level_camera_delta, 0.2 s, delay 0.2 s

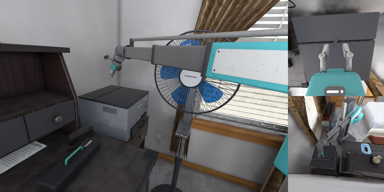R -226 184 953, -41 90 16, 35 -1 93, 34. Camera 437, 2 31 95, 100 -7 0

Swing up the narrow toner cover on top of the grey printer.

R500548500500500501500
